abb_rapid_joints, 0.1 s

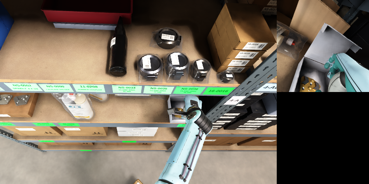R joints 88 5 9 97 25 36 -33, 454 -622 981, 11 -12 -99, 49 -85 16, 40, tips 15 8 111, 15 82 111, 6 43 74, -10 40 66, -21 39 60. Torso joints 331. Camera 400 -189 1766, 30 -37 -88, -71 -70 5
MoveAbsJ [87.8,5.2,9.2,97.3,25.1,35.8,-33.3], vmax, fine, tool0;
g_MoveTo 39.6;
Set_thumb [14.7,7.8,110.9];
Set_index [15.0,81.5,111.0];
Set_middle [6.4,43.5,74.1];
Set_ring [-9.8,40.0,66.3];
Set_little [-21.0,38.7,59.7];
Set_torso [330.7];

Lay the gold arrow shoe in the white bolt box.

MoveAbsJ [92.2,-2.4,7.5,105.0,44.6,35.5,-54.4], vmax, fine, tool0;
g_MoveTo 34.9;
Set_thumb [15.0,11.9,110.4];
Set_index [15.0,80.8,111.2];
Set_middle [6.5,43.5,74.2];
Set_ring [-9.9,40.1,65.9];
Set_little [-20.6,38.7,59.7];
